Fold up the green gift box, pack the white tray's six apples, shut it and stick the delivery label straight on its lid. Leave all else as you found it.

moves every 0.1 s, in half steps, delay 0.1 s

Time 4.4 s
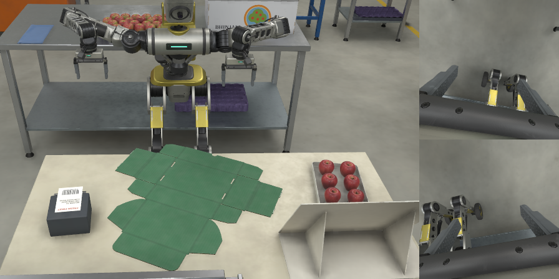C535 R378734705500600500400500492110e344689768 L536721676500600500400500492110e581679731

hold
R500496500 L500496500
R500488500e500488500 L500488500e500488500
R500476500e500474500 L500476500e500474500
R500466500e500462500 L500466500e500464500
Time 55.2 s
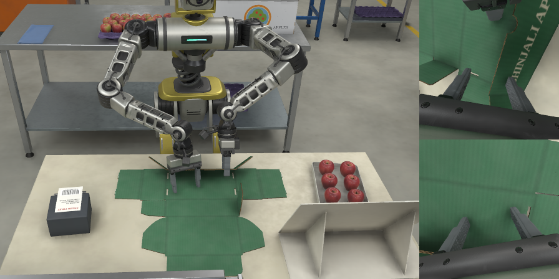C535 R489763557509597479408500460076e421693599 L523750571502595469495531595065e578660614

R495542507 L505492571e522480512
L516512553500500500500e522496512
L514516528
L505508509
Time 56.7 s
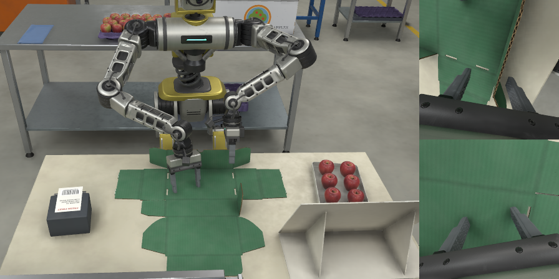C535 R489763557509597478408500460076e421693599 L531752587501596472495528596065e591662621

L562540497e550536541
L554524467503496500500e526512523
L540510445506486503500
L527506438505476506500
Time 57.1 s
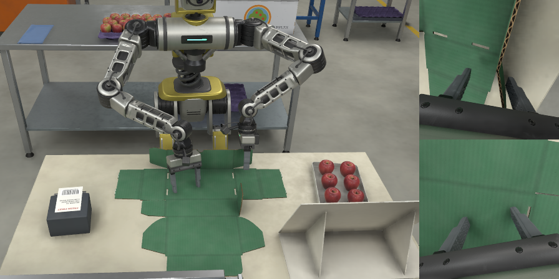C535 R489763557509597478408500460076e421693599 L544759585501596473493527596065e597667626

L517506447508470509500
L506506459511466509490
L493506469512466508500
L487508474514466506478
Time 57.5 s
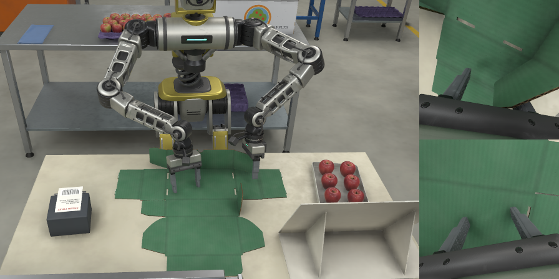C535 R489763557509597478408500460076e421693599 L547760575500598480470519593056e594669624

L480508481515468505500
L474508486517468504486
L468508491517468504500
L465508494518468502486
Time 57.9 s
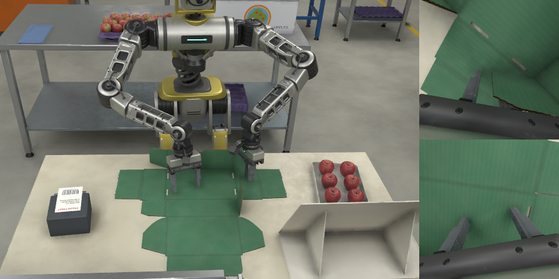C535 R489763557509597478408500460076e421693599 L542761572500600492447507584028e587673619

L459506499520468501500e456508475
L453504505520468501486e453506475
L445504514518468500500
L439504522517468498500
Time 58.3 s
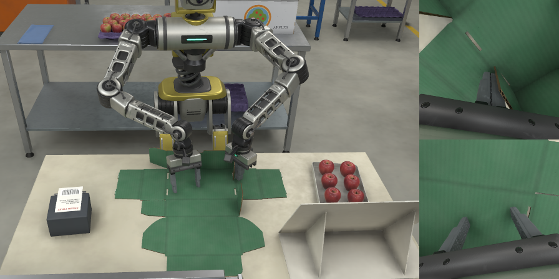C535 R489763557509597478408500460076e421693599 L533762573500600506428496569000e577675614

L440502530511466498500
L446502533507466496500
L460504533504472496500
L473504527501478499500
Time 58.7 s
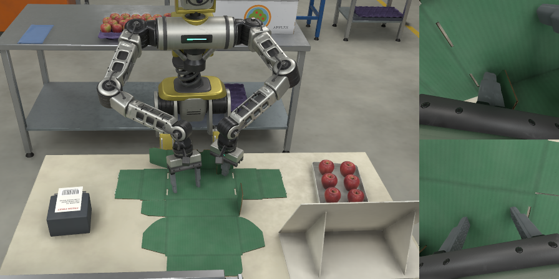C535 R489763557509597478408500460076e421693599 L521762580500599513413493549000e572676612

L488502514
L500502500500496500500
L509502483500492500500
L524502467499484499500e503496500
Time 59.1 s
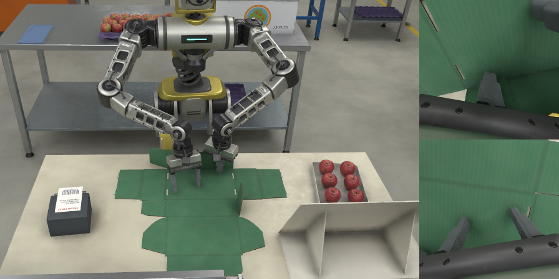C535 R489763557509597478408500460076e421693599 L518762583499599513409494542000e572676612

L539502462494478497500e515490505
L546502464489472497500e524490508
L549504474485470498500e537490515
L549504485482472498500e544484519
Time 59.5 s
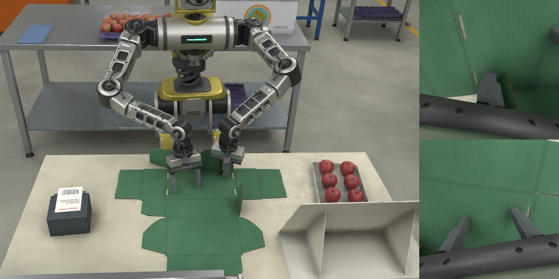C535 R489763557509597478408500460076e421693599 L527761576499600506403498524000e577673614

L548504497480472499500e547482522
L545498502480474499500
L532480503486478502500
L516456497488484505510
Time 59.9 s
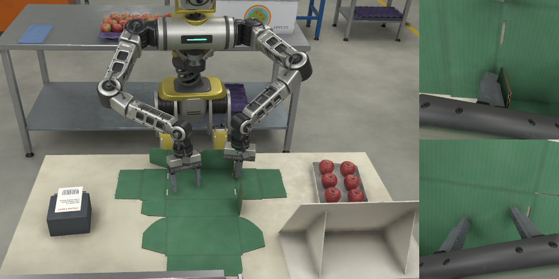C535 R489763557509597478408500460076e421693599 L537761576500600491400501505000e587669619

L503430489491488505507
L496416487493490504500
L492426485494494503506
L494450487496498501500e505470506
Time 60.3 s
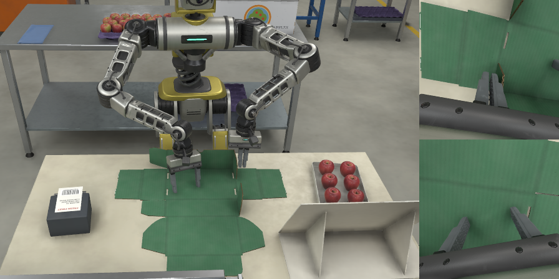C535 R489763557509597478408500460076e421693599 L537745574497599484400497496004e592662622

L496476490e497478500
Le496490498
hold
hold
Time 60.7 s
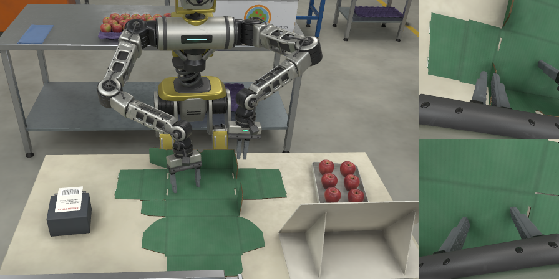C535 R489763557509597478408500460076e421693599 L536740573497598482400496495010e592659622

hold
hold
R496518504504500502500
R494490503507502502492
R485452511506508500500e478470496 L500500497
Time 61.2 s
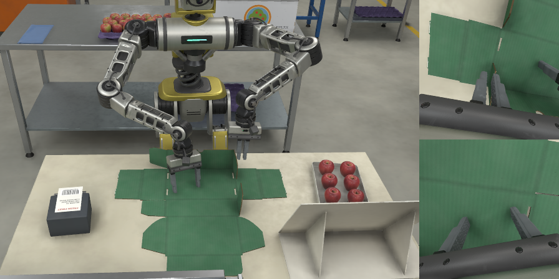C535 R488762557508598481408500461068e421693599 L537740573497598483400496495010e592659622

R476416521502516496482 L496496498500502500516
R461418543503526494500 L481498488497508500500
R449434560503532492483 L462500470497518497528
R443442568503532492500 L441498453497528497500
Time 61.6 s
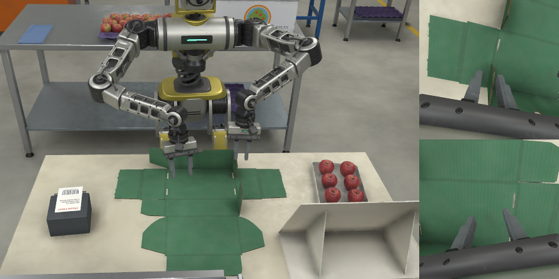C535 R482747564509598481403504475036e408686601 L534740571497598482400497500040e588659619

R442448574505530493487 L429502445497534497522
R445466582507522496500 L430518447494534497500
R447484591510512499490 L440542455496530498500
R451496598511504501500e443488538 L462572470497520500500
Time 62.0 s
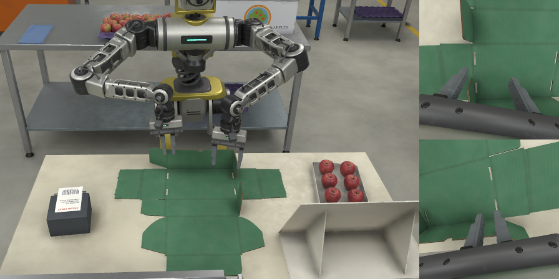C535 R470738581510598482401509494009e393684609 L519742560495598481403499524075e574665612

R453504600511500501491 L485594487
R457516590511500501500 L499588499499502499500e478546496
R464530573506500500500 L501568501e482534498
R478558539494500500500 L500548500
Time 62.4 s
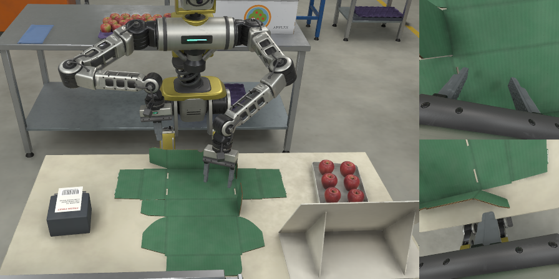C535 R460739600509599489401509495000e383683618 L516759557494598481405500530075e568675610

R493582507484500501500 L501538501
R499580493483500499500 L503530503
R502562490487502498500 L505534506
R502534493493500498500 L507536507
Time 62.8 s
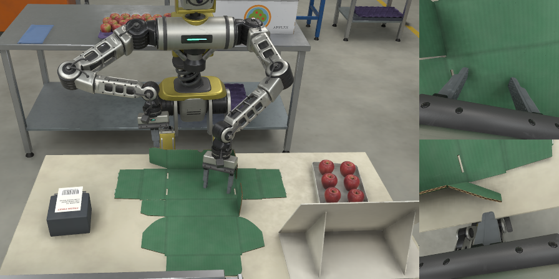C535 R459754603510597479401509495000e383690621 L516763557494598479405500530075e567676610

R500512494497500500500
R500502497
hold
hold
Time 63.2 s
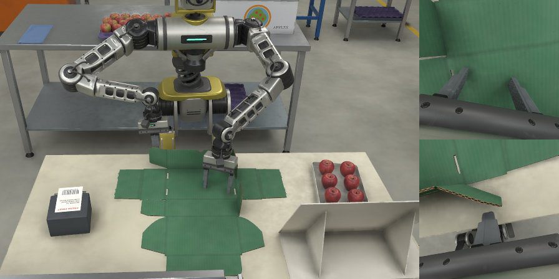C535 R459757602510597476401509495000e383691622 L516763557493598479405500530075e568676610

hold
R500502494
R502502493
hold
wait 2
